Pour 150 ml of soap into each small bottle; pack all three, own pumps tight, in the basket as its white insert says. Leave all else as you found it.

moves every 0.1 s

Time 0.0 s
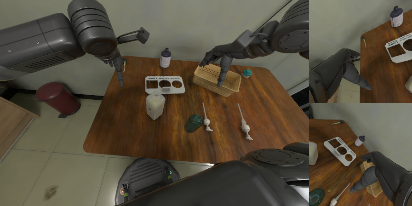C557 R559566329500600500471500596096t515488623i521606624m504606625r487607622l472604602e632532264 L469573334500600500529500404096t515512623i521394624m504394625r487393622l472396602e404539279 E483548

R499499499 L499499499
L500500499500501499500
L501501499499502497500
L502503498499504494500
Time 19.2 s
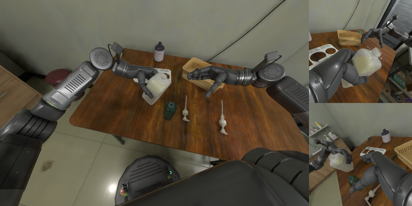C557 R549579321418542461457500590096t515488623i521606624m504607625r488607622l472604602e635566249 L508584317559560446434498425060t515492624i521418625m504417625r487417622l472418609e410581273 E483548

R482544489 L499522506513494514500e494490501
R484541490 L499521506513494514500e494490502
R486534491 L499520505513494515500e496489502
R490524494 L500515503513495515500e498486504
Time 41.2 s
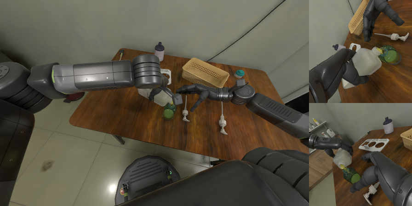C557 R542599317418542461458500591096t515488623i521606624m504607625r488607622l472604602e635569250 L507595322478597510440495420059t518492624i520418625m504418625r487418622l472420609e424551285 E483548

hold
hold
L500498498501500501500
hold
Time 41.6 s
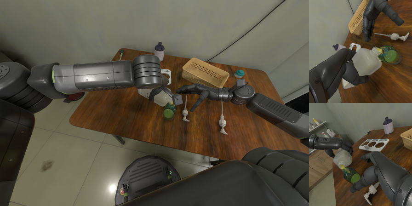C557 R542599317418542461458500591096t515488623i521606624m504607625r488607622l472604602e635569250 L507595322478597511440495420059t518492624i520418625m504418625r487418622l472420609e424550285 E483548

L500497499
hold
hold
hold
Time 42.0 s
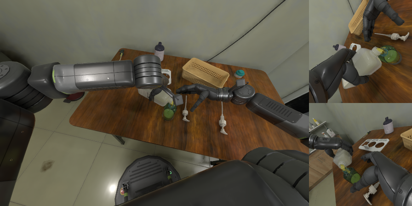C557 R542599317418542461458500591096t515488623i521606624m504607625r488607622l472604602e635569250 L507595322478597511440495420059t518492624i520418625m504418625r487418622l472420609e424550286 E483548

hold
hold
hold
hold
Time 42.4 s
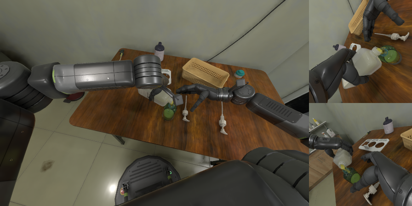C557 R542599317418542461458500591096t515488623i521606624m504607625r488607622l472604602e635569250 L507595322478597511440495420059t518492624i520418625m504418625r487418622l472420609e424550286 E483548

L499497498501500501500
hold
hold
L500498499
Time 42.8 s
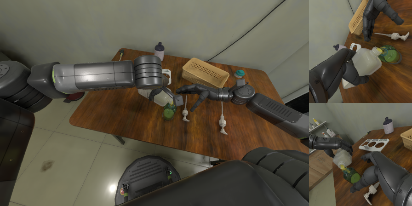C557 R542599317418542461458500591096t515488623i521606624m504607625r488607622l472604602e635569250 L507594322477597512440495420059t518492624i520418625m504418625r487418622l472420609e424550286 E483548

hold
hold
hold
hold
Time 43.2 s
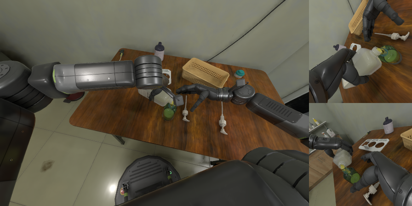C557 R542599317418542461458500591096t515488623i521606624m504607625r488607622l472604602e635569250 L507594322477597512440495420059t518492624i520418625m504418625r487418622l472420609e425550286 E483548

hold
L499497499500500501500
hold
hold
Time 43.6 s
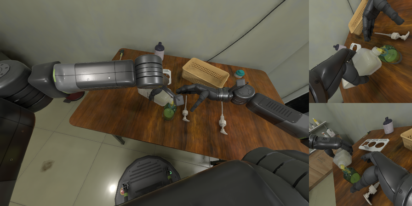C557 R542599317418542461458500591096t515488623i521606624m504607625r488607622l472604602e635568250 L507594322476596512440494420059t518492624i520418625m504418625r487418622l472420609e425550286 E483548

L500497498501500500500
hold
hold
hold
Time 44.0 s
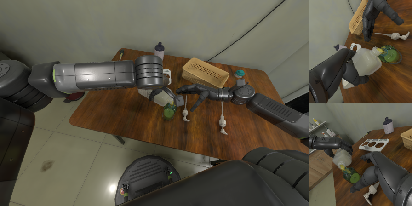C557 R542599317418542461458500591096t515488623i521606624m504607625r488607622l472604602e635569250 L507594322476596512440495420059t518492624i520418625m504418625r487418622l472420609e425549286 E483548

hold
hold
hold
hold
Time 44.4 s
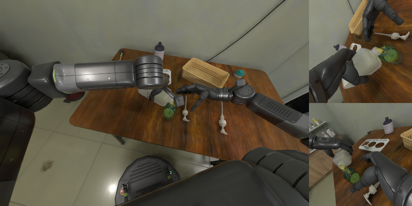C557 R542599317418542461458500591096t515488623i521606624m504607625r488607622l472604602e635569250 L507594322476596512440495420059t518492624i520418625m504418625r487418622l472420609e425549286 E483548

hold
hold
hold
hold
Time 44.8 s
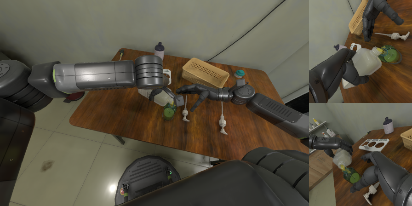C557 R542599317418542461458500591096t515488623i521606624m504607625r488607622l472604602e635569250 L507594322476596512440495420059t518492624i520418625m504418625r487418622l472420609e425549286 E483548

hold
hold
hold
hold
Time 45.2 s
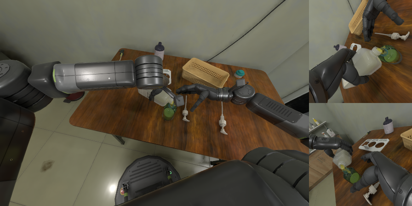C557 R542599317418542461458500591096t515488623i521606624m504607625r488607622l472604602e635569250 L507594322476596512440495420059t518492624i520418625m504418625r487418622l472420609e425549286 E483548

hold
hold
hold
hold
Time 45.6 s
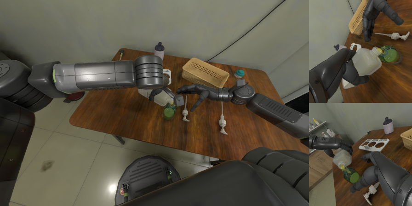C557 R542599317418542461458500591096t515488623i521606624m504607625r488607622l472604602e635569250 L507594322476596512440495420059t518492624i520418625m504418625r487418622l472420609e425549286 E483548

hold
L499498499501500501500
hold
hold
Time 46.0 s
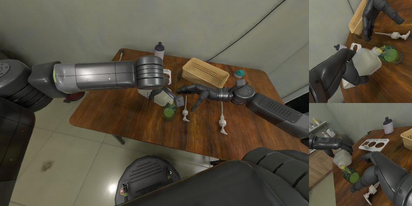C557 R542599317418542461458500591096t515488623i521606624m504607625r488607622l472604602e635569250 L507594322475596513440495420059t518492624i520418625m504418625r487418622l472420609e425549286 E483548

L499497499
hold
hold
hold
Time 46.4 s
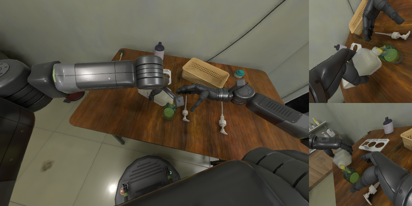C557 R542599317418542461458500591096t515488623i521606624m504607625r488607622l472604602e635569250 L507594322475596513440495420059t518492624i520418625m504418625r487418622l472420609e425549286 E483548

L499497499
L499497499500500501500
hold
L500498499
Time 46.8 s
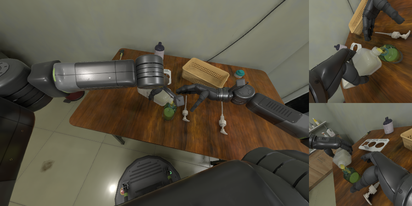C557 R542599317418542461458500591096t515488623i521606624m504607625r488607622l472604602e635568250 L507594322474596513440494420059t518492624i520418625m504418625r487418622l472420609e425549286 E483548

hold
hold
hold
hold
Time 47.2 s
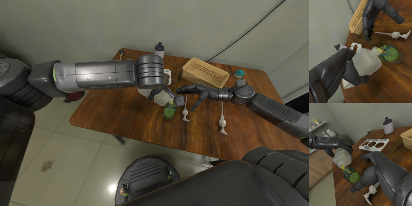C557 R542599317418542461458500591096t515488623i521606624m504607625r488607622l472604602e635569250 L507594322474596513440494420059t518492624i520418625m504418625r487418622l472420609e425549286 E483548

L500497499501500500500
hold
hold
L499498498500500501500
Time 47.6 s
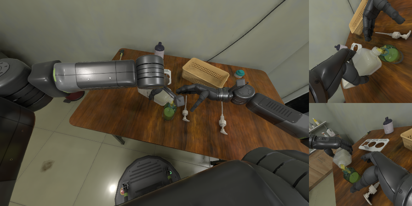C557 R542599317418542461458500591096t515488623i521606624m504607625r488607622l472604602e635568250 L507594322474596513440495420059t518492624i520418625m504418625r487418622l472420609e425549286 E483548

hold
hold
L500497499
hold
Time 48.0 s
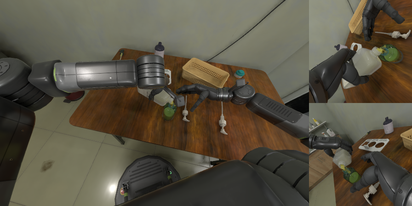C557 R542599317418542461458500591096t515488623i521606624m504607625r488607622l472604602e635569250 L507593322473595513440494420059t518492624i520418625m504418625r487418622l472420609e426548286 E483548

hold
hold
hold
hold
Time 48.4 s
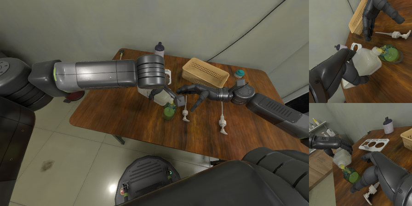C557 R542599317418542461458500591096t515488623i521606624m504607625r488607622l472604602e635568250 L507593322473595513440494420059t518492624i520418625m504418625r487418622l472420609e426548286 E483548

hold
hold
hold
hold
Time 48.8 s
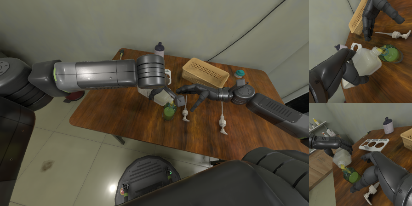C557 R542599317418542461458500591096t515488623i521606624m504607625r488607622l472604602e635568250 L507593322473595513440494420059t518492624i520418625m504418625r487418622l472420609e426548286 E483548

hold
hold
hold
hold
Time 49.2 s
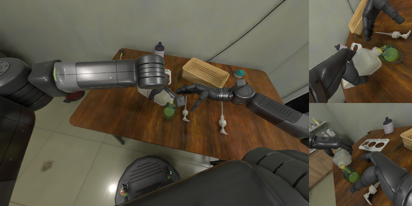C557 R542599317418542461458500591096t515488623i521606624m504607625r488607622l472604602e635568250 L507593322473595513440494420059t518492624i520418625m504418625r487418622l472420609e426548286 E483548

hold
hold
L499498498501500500500
hold
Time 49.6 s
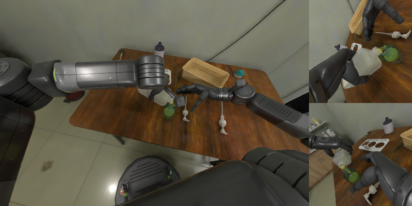C557 R542599317418542461458500591096t515488623i521606624m504607625r488607622l472604602e635568250 L507593322473595514440495420059t518492624i520418625m504418625r487418622l472420609e426548286 E483548

hold
L500498499
hold
hold
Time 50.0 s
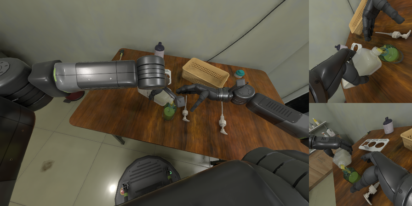C557 R542599317418542461458500591096t515488623i521606624m504607625r488607622l472604602e635568250 L507593322473595514440495420059t518492624i520418625m504418625r487418622l472420609e426548286 E483548

hold
hold
hold
hold
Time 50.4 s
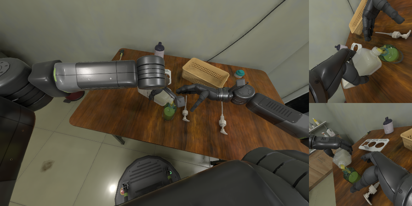C557 R542599317418542461458500591096t515488623i521606624m504607625r488607622l472604602e635568250 L507593322473595514440495420059t518492624i520418625m504418625r487418622l472420609e426548286 E483548

L499497498501500500500
hold
hold
L500498499
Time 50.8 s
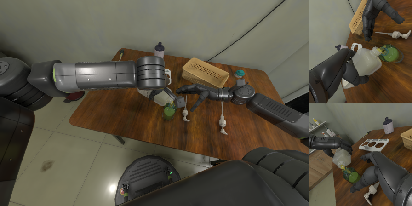C557 R542599317418542461458500591096t515488623i521606624m504607625r488607622l472604602e635568250 L507593322473595515440495420059t518492624i520418625m504418625r487418622l472420609e426548286 E483548

hold
hold
hold
hold
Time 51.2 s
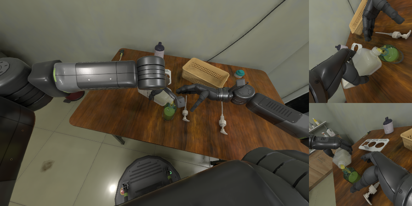C557 R542599317418542461458500591096t515488623i521606624m504607625r488607622l472604602e635568250 L507593322473595515440495420059t518492624i520418625m504418625r487418622l472420609e426548286 E483548

hold
hold
hold
hold
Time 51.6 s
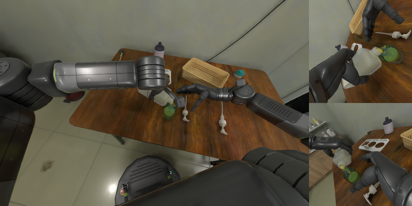C557 R542599317418542461458500591096t515488623i521606624m504607625r488607622l472604602e635568250 L507593322473595515440495420059t518492624i520418625m504418625r487418622l472420609e426548286 E483548

L499499499499500499500
L499499499498500498500
L498500500497500496500
L498501500495500494500
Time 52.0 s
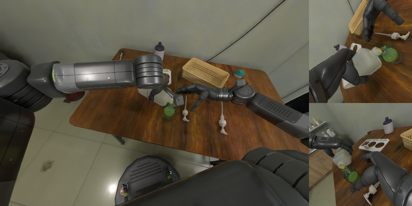C557 R542599317418542461458500591096t515488623i521606624m504607625r488607622l472604602e635568250 L507594322477597512440495420059t518492624i520418625m504418625r487418622l472420609e425549286 E483548

L498503500493499491500e489510497
L499503500492500488500
L498502500491500486500
L497502500490500486500
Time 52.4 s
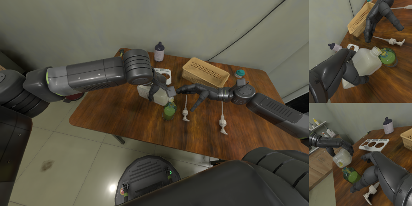C557 R542598317418542461458500591096t515488623i521606624m504607625r488607622l472604602e635568250 L507595322491600502439495421059t518492624i520418625m504418625r487418622l472421609e419555284 E483548

L497501500491500487500
L498500500492500489500
L499499499494500491500
L499499499496500494500i500523496r500505499l500504501
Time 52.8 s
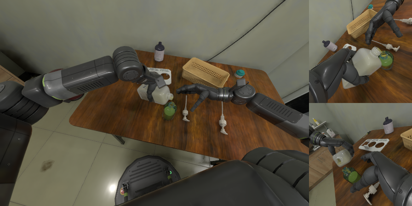C557 R542598317418542461458500591096t515488623i521606624m504607625r488607622l472604602e635568250 L507596322508599489439496421059t518492624i520418625m504418625r487418622l472421609e415561281 E483548

hold
hold
Ll501502500
hold
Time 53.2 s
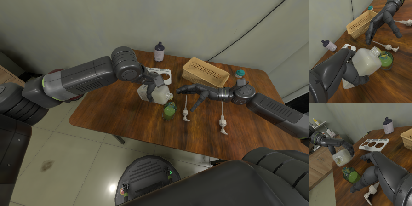C557 R542598317418542461458500591096t515488623i521606624m504607625r488607622l472604602e635569250 L507597322509599488438496421059t518492624i520418625m504418625r487419622l472421609e414562281 E483548

hold
hold
hold
hold
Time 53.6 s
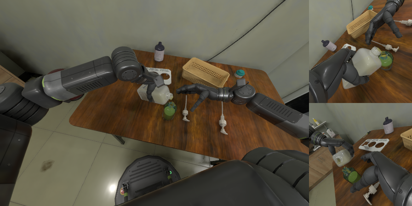C557 R542598317418542461458500591096t515488623i521606624m504607625r488607622l472604602e635569250 L507597322509599488438496421059t518492624i520418625m504418625r487419622l472421609e414562281 E483548

hold
hold
hold
hold
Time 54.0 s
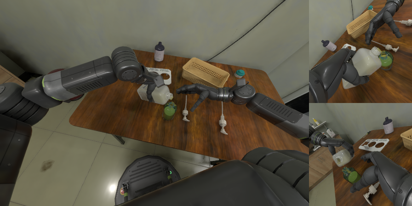C557 R542598317418542461458500591096t515488623i521606624m504607625r488607622l472604602e635568250 L507597322509599488438496421059t518492624i520418625m504418625r487419622l472421609e414562281 E483548

hold
hold
R496502498500499502500
R493506499500498504500e497509505
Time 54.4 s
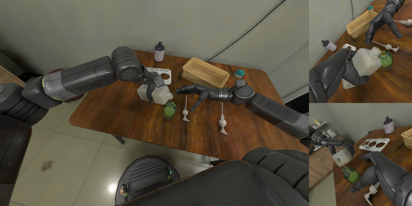C557 R541599317417540461457499590096t515488623i521606624m504607625r488607622l472604602e635569250 L507597322509599488438496421059t518492624i520418625m504418625r487419622l472421609e414562281 E483548

R488509504499498505500e495514512
R485509510497499506500e492518518
R482506519492501506500e490518525
R480499527489503505500e487518529
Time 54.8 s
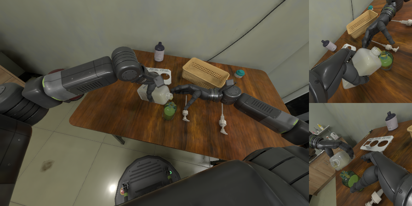C557 R535602322415530457456503590096t515488623i521606624m504607625r488607622l472604602e632575257 L507597322509599488438496421059t518492624i520418625m504418625r487419622l472421609e414562281 E483548

R480492536487505502500e486515533
R481487542486507500500e485511535
R481484546486510498500e485505536
R481483546487512498500
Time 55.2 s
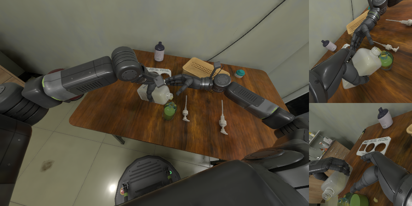C557 R527597339411522461465521592096t515488623i521606624m504607625r488607622l472604602e626580270 L507597322509599488438496421059t518492624i520418625m504418625r487419622l472421609e414562281 E483548

R480482547488513497500
R481483547490514497500
R484485547493515496500
R489489546496515496500
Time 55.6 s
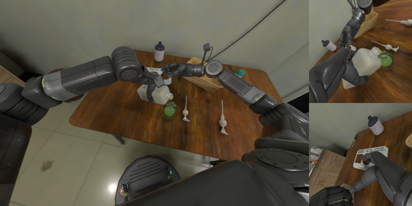C557 R520592359406522475484534593096t515488623i521606624m504607625r488607622l472604602e618580284 L507597321509599488438496421059t518492624i520418625m504418625r487419622l472421609e414562280 E483548

R496493546499515495500
R502497545502516494500
R507500545506517494500
R509502543508517493500
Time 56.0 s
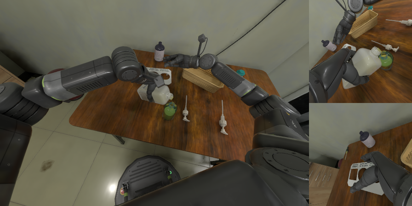C557 R522592379405530497507530595096t515488623i521606624m504607625r488607622l472604602e612579292 L507596321509599488438496421059t518492624i520418625m504418625r487419622l472421609e415562280 E483548

R510504544508517493500
R510504544508517493500
R510505544508516493500
R510505544508516493500
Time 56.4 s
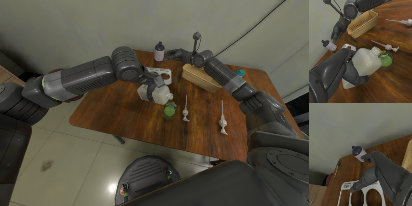C557 R526594398410538521530518594096t515488623i521606624m504607625r488607622l472604602e606580298 L507596321509599488438496421059t518492624i520418625m504418625r487419622l472421609e415562280 E483548

R510505544509517493500
R509505543509517493500
R508504539507515494500e469510515
R508504534506513495500e471507513
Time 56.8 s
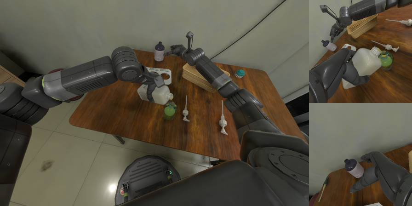C557 R530597416420542543550505587096t515488623i521606624m504607625r488607622l472604602e594585304 L507596321509599488438496421059t518492624i520418625m504418625r487419622l472421609e415562280 E483548

R506502523505510496500
R503502513503507497500
R502501506
R501500503
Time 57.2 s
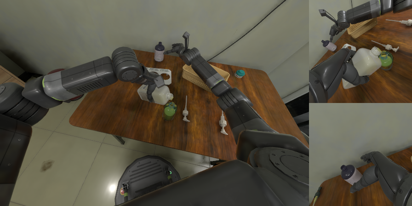C557 R531598422425543551557500582096t515488623i521606624m504607625r488607622l472604602e588587306 L507597321509599488438496421059t518492624i520418625m504418625r487419622l472421609e415562280 E483548

hold
hold
hold
R497500501
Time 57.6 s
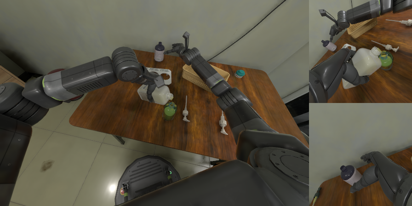C557 R531598422425542551557500582096t515488623i521606624m504607625r488607622l472604602e588587306 L507597321509599488438496421059t518492624i520418625m504418625r487419622l472421609e415562280 E483548

R494501503501501500500
R489503507
R485505511t500502501i500498501m500497500r500497500l500498501
R481507515t500504501m500499500r500496500
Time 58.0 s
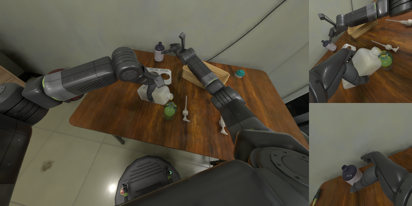C557 R527600427426542552557500582096t515489623i521605625m504605625r488605622l472603603e582587309 L507597321509599488438496421059t518492624i520418625m504418625r487419622l472421609e415562280 E483548

R479510515t500509502i500496501m500498500r500497500
R477511515t500502501i500498501
R477511515t500498500m500498500l500499500
R479509513i500501500
